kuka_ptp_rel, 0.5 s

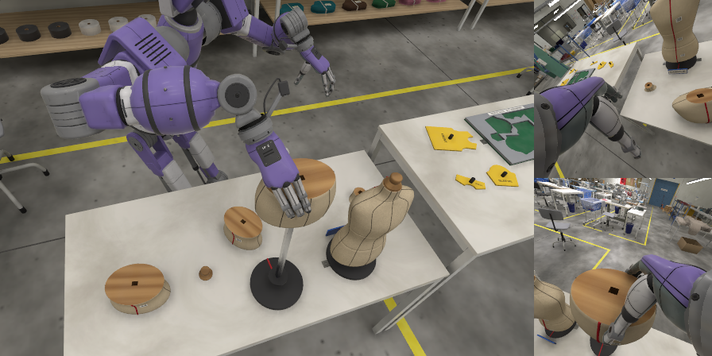R joints -16 116 52 103 79 -70 88, 547 -344 1231, 26 27 -93, 72 -69 1, 96, tips 15 -22 119, 21 103 125, 4 102 126, -13 99 122. L joints 48 48 -12 141 46 -109 44, 405 225 1061, 0 0 -100, -100 0 0, 96, tips 15 12 123, 21 -106 124, 4 -106 125, -13 -107 122. Torso joints 476. Base. Camera 647 -770 1788, -22 59 -78, 90 43 7

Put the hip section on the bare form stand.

R: PTP_REL {A1 -1.60, A2 -3.40, A3 -1.24, A4 1.47, A5 -2.58, A6 4.69, A7 0.45}
R: GRIP(94.9)
